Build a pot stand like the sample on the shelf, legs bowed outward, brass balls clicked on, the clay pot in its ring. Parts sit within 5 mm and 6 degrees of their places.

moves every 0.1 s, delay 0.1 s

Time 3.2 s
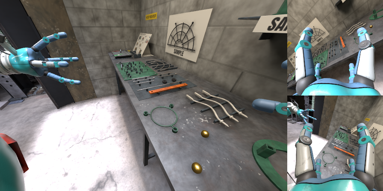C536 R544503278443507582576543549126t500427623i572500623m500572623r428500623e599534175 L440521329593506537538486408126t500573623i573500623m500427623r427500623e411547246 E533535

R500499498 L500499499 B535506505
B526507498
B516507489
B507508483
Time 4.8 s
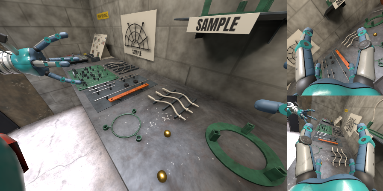C536 R545502277443507582576542549126t500427623i572500623m500572623r428500623e600534175 L441521330593506537537486408126t500573623i573500623m500427623r427500623e412547247 E533535

B502498428
B502497434
B502495445
B501495455
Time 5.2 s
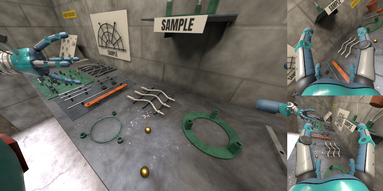C536 R545502277443507582576542549126t500427623i572500623m500572623r428500623e600534175 L441521330593506537537486408126t500573623i573500623m500427623r427500623e412547247 E533535

B500494467
R498499500 L498499499 B500493480
hold
R499499501 L499499499
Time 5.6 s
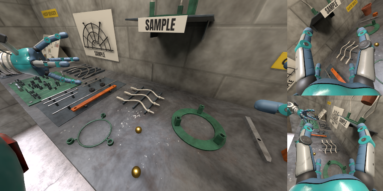C536 R545503277443507582576542549126t500427623i572500623m500572623r428500623e600534175 L441521330593506537538486408126t500573623i573500623m500427623r427500623e412547247 E533535

R499498500
hold
hold
hold
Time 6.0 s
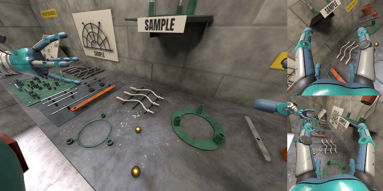C536 R544502277443507582576543549126t500427623i572500623m500572623r428500623e599534175 L440521330593506537538486408126t500573623i573500623m500427623r427500623e412547247 E533535

B500500500 E496500
E476501
E445503
E415505
